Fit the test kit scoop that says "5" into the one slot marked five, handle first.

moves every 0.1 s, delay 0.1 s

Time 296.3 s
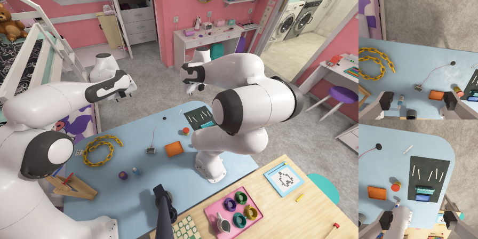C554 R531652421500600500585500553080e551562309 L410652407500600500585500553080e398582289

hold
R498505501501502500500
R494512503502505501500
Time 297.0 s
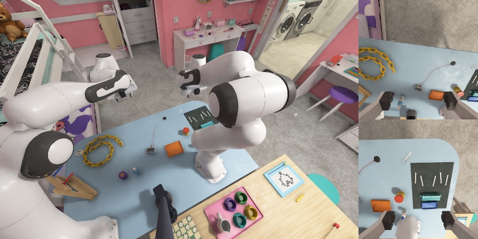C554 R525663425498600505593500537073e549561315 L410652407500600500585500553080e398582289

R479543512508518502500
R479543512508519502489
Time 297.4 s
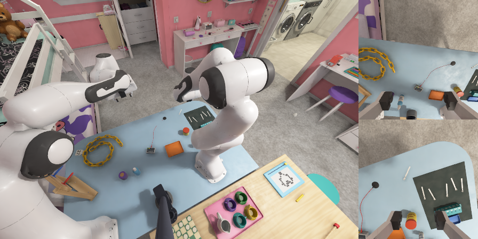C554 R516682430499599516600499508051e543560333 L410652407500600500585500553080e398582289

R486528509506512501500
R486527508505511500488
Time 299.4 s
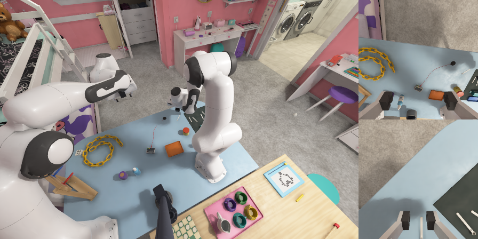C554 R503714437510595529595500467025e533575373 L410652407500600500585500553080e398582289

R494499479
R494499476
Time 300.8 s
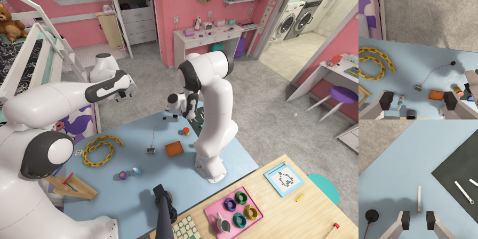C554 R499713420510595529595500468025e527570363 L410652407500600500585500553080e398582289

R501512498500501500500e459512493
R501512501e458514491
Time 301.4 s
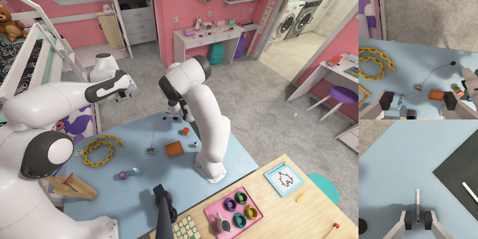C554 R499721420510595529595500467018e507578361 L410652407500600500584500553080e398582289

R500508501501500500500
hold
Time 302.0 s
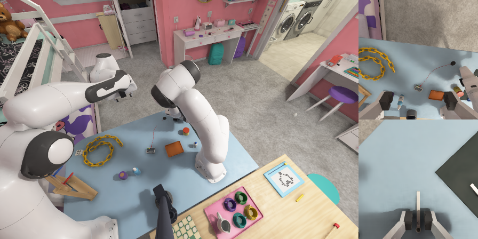C554 R499724420510595530595500467018e498585360 L410652407500600500585500553080e398582289

L499500500
hold
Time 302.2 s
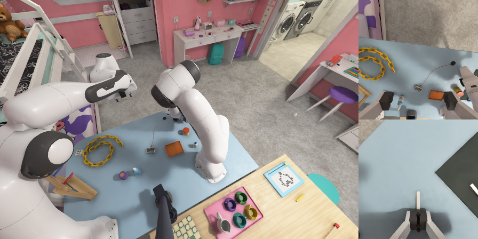C554 R499724420510595530595500467005e498585360 L410652407500600500585500553080e398582289

hold
hold
R503490498497499501500e532480509
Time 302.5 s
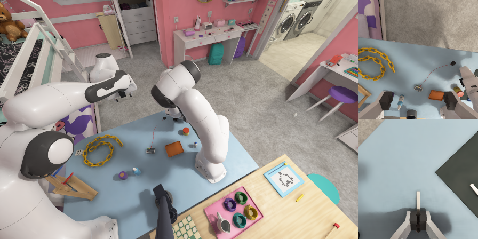C554 R499724420510595530595500467004e498585360 L410652407500600500585500553080e398582289

R506480496494497502500
R509481496492496503500
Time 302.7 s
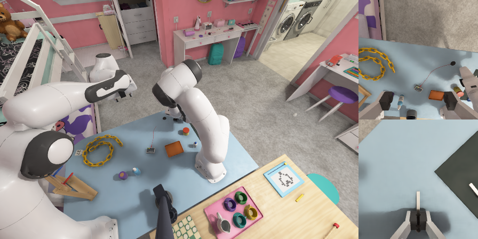C554 R500723419510596528595500468004e503581361 L410652407500600500585500553080e398582289

R512489495490495503500 L500500500
R513493494489495503500
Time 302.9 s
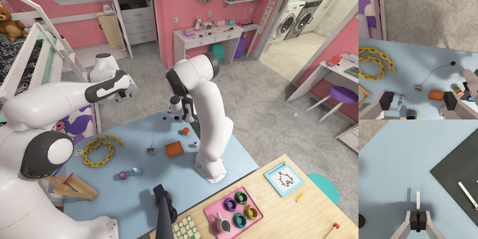C554 R501718419507597523596499471004e518574365 L410652407500600500584500554080e398582289

R513493495489495504500 L501500500
R514494494488495504500e532492498
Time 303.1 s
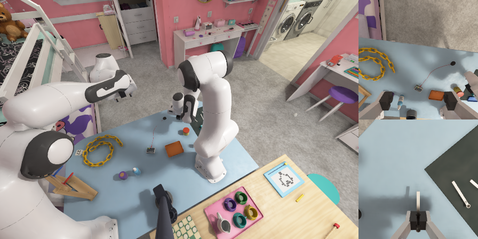C554 R504717417505599515597499476004e529571367 L411652407500600500585500553080e398582289

R516494493487494503500e526493494
R518494491485493502500
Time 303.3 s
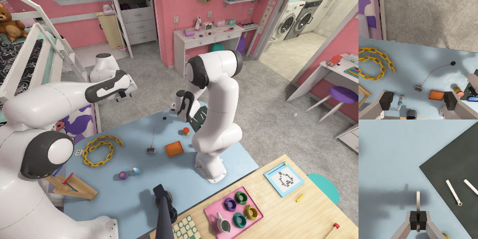C554 R507716416501600506598500480004e536570366 L410652407500600500585500553080e398582289

R519494491484492502500
R523493489480490502500 L500500500
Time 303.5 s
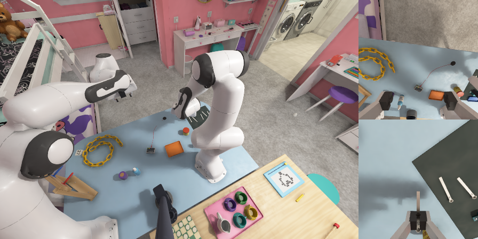C554 R512714414500600495599499486004e542568365 L410652407500600500585500553080e398582289

R528491487476488501500
R531490486473488500500
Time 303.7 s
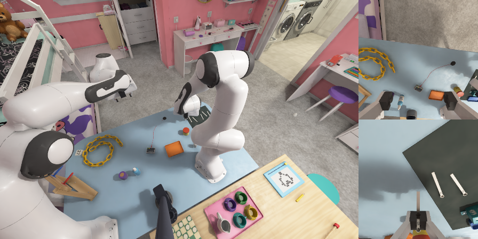C554 R517713412499598481600500494004e545567363 L410652407500600500585500553080e398582289

R533489486472487498500
R534489486472487497500
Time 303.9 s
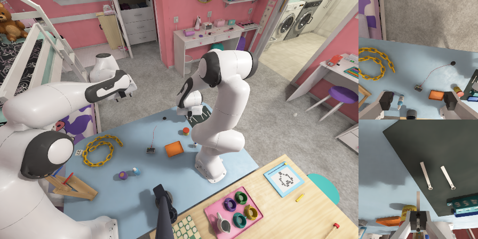C554 R523711408501593462600500503004e547567364 L410652407500600500585500553080e398582289

R535489486472487495500
R535490486472486493500
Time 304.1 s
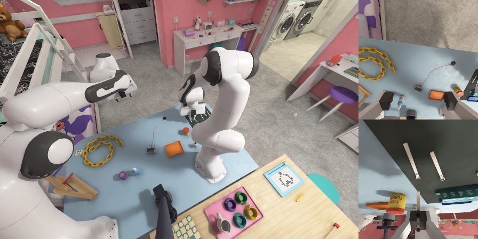C554 R530708405507583444599501514004e550569367 L410652407500600500585500553080e398582289

R535490487473486491500
R534490488474487490500
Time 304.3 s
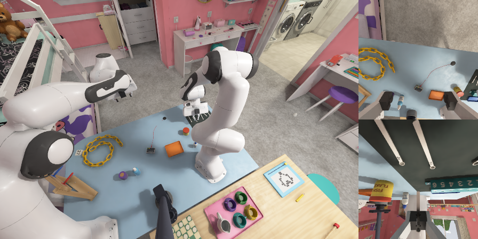C554 R538706402516569430597501524004e552572372 L410652407500600500585500553080e398582289

R532492489476487490500
R524500492482490492500
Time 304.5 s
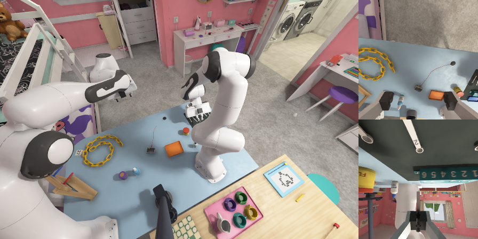C554 R545704399527554420595501533004e553576378 L410652407500600500585500553080e398582289

R514510496490494494500
R507513499495497496500
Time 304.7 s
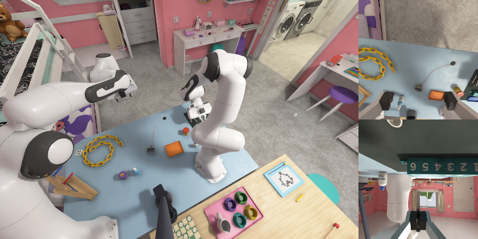C554 R550703397536540416592501540004e553580383 L410652407500600500585500553080e398582289

R503511500e503510510
R501506501e503504504
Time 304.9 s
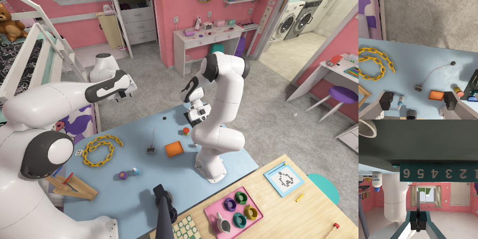C554 R552706396539535415591501542004e553584386 L410652407500600500585500553080e398582289

Re501501501
R500500500501499500500
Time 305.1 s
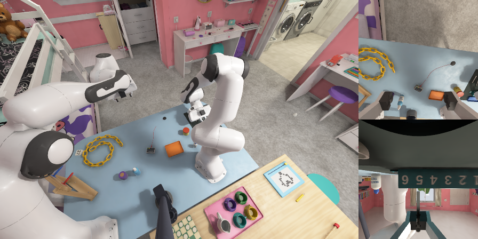C554 R552708396539535415591500542004e554585388 L410652407500600500585500553080e398582289

hold
hold
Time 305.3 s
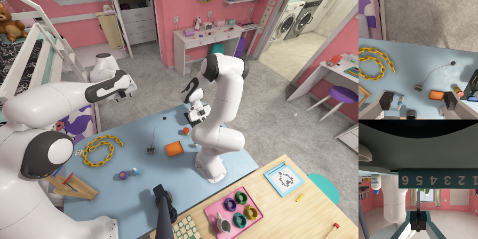C554 R552708396540535415591500542004e554585387 L410652407500600500585500553080e398582289

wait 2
R500501501
R500503502
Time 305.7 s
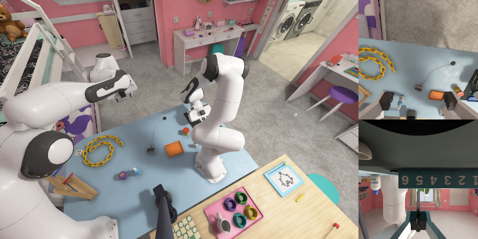C554 R552708396540536415590500543004e554585387 L410652407500600500585500553080e398582289

R500503501
R500503500
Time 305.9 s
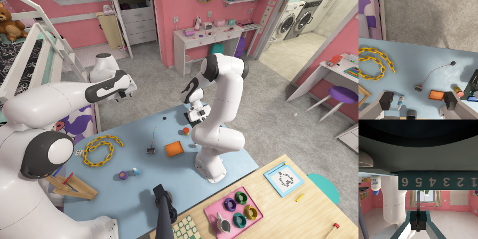C554 R552708397540536415590500543004e554585388 L410652407500600500585500553080e398582289

hold
hold
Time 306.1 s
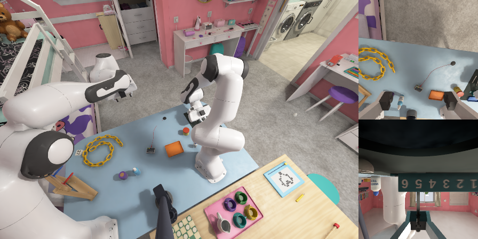C554 R552709397540536415590500543004e554586388 L410652407500600500585500553080e398582289

hold
R501500500
R501501500
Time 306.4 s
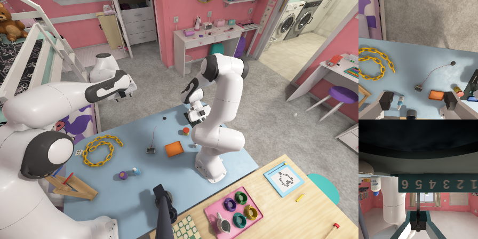C554 R552709397540536416590500543004e554586388 L410652407500600500585500553080e398582289

hold
R500502500
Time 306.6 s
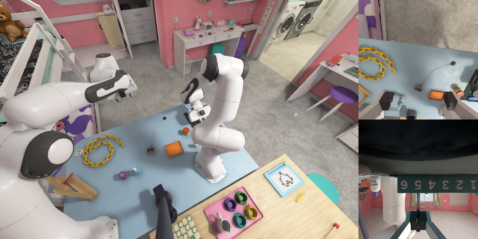C554 R552709397540536415590500543004e554586388 L410652407500600500585500553080e398582289

R500503500
R500503500
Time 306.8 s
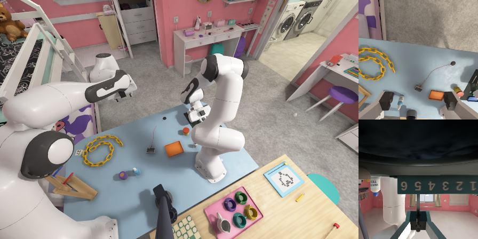C554 R552710397540536415590500543004e554586389 L410652407500600500585500553080e398582289

R500502500
hold
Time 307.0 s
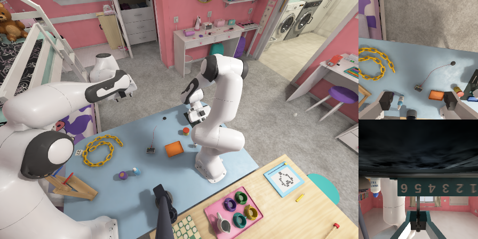C554 R552710397540536415590500543004e554587389 L410652407500600500585500553080e398582289

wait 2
R500503500
R500506500
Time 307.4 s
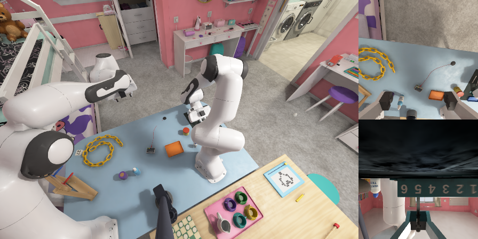C554 R552710397540536415590500543004e554587389 L410652407500600500585500553080e398582289

R500507500
R500507500
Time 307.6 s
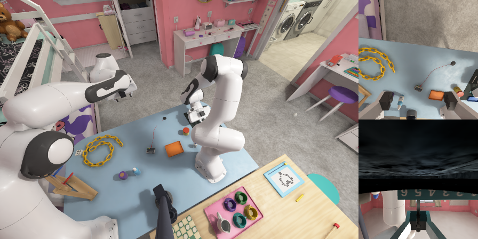C554 R552712397540535415591500543004e554588390 L410652407500600500585500553080e398582289

R500507500
R500505500
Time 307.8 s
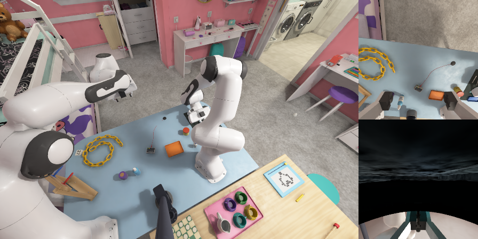C554 R552713397540535415591500542004e554589391 L410652407500600500585500553080e398582289

R500503500
hold
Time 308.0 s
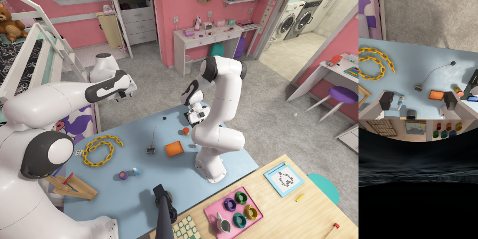C554 R552714397540535415591500542004e554589392 L410652407500600500585500553080e398582289

hold
R500502500500500500514
hold
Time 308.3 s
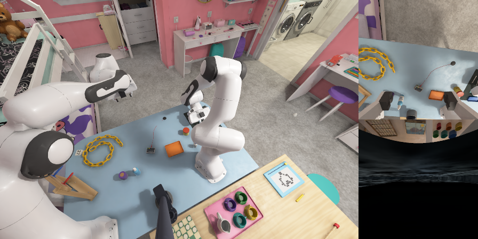C554 R552714397540535415591500542004e554590392 L410652407500600500585500553080e398582289

hold
R500500500
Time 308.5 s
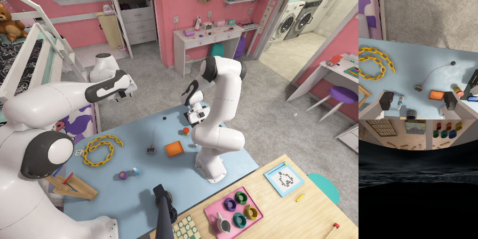C554 R552715397540535415591500542018e554590392 L410652407500600500585500553080e398582289

R497496505500500500535
R494491513
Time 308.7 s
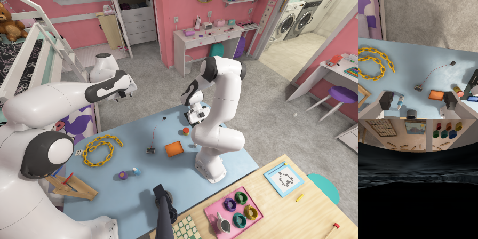C554 R552715397540535415591500542025e554590392 L410652407500600500585500553080e398582289

R491482518500500500540
R491471520500500500534
